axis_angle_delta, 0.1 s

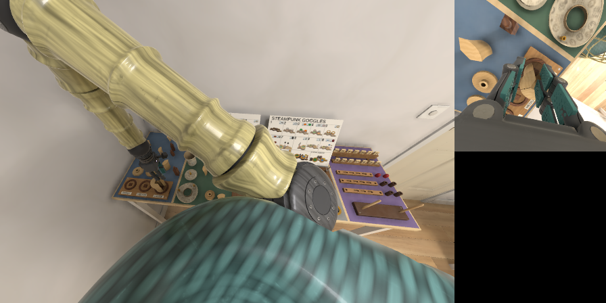R 634 -141 120, -6 -1 -100, -76 65 4, 29. Base. Camera 97 -58 848, 38 -47 -79, -78 -63 0

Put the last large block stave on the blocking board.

position: 0.0 0.0 0.0; rotation: 0.03 0.02 1.00 0.5; gripper: 3.9
base: 0.0 0.0 0.0
